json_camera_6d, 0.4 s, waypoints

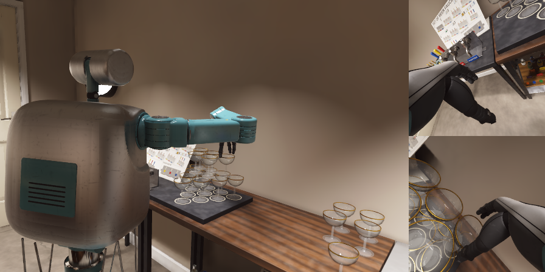R 108 86 1403, -2 99 17, 54 -13 83, 96, tips 16 -9 124, 21 103 125, 4 103 125. L -437 236 1303, -4 99 16, -22 15 -96, 88, tips 15 5 124, 21 -98 125, 4 -98 125. Base. Camera 555, 4 -99 -16
{"right": {"position": [0.108, 0.086, 1.403], "rotation": [-0.840, -0.110, 0.532, 0.543, -0.131, 0.830], "gripper": 0.096, "thumb": [0.016, -0.009, 0.124], "index": [0.021, 0.103, 0.125], "middle": [0.004, 0.103, 0.125]}, "left": {"position": [-0.437, 0.236, 1.303], "rotation": [0.973, 0.079, -0.215, -0.225, 0.149, -0.963], "gripper": 0.088, "thumb": [0.015, 0.005, 0.124], "index": [0.021, -0.098, 0.125], "middle": [0.004, -0.098, 0.125]}, "base": [0.000, 0.000, 0.000]}

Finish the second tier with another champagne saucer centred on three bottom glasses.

{"right": {"position": [0.123, 0.072, 1.372], "rotation": [-0.829, -0.113, 0.548, 0.559, -0.130, 0.819], "gripper": 0.096, "thumb": [0.016, -0.010, 0.124], "index": [0.021, 0.103, 0.125], "middle": [0.004, 0.103, 0.125]}, "left": {"position": [-0.437, 0.236, 1.303], "rotation": [0.973, 0.079, -0.215, -0.225, 0.149, -0.963], "gripper": 0.088, "thumb": [0.015, 0.005, 0.124], "index": [0.021, -0.098, 0.125], "middle": [0.004, -0.098, 0.125]}, "base": [0.000, 0.000, 0.000]}
